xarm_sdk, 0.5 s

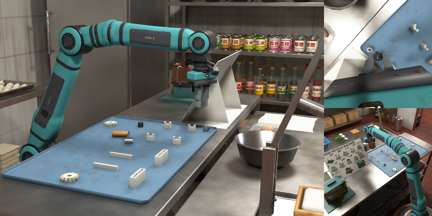R 861 8 122, 0 0 -100, -42 -91 0, 25. Base. Camera 1421 -1436 495, -43 87 -25, 89 45 0
arm.set_servo_cartesian([860.7, 8.4, 121.9, -179.8, -0.2, -24.5])
arm.set_gripper_position(193)
base.move(0.0, 0.0, 0.0)

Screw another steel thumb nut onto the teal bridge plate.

arm.set_servo_cartesian([749.5, 94.7, 172.2, -179.4, -0.1, -15.2])
arm.set_gripper_position(7)
base.move(0.0, -0.1, 0.0)
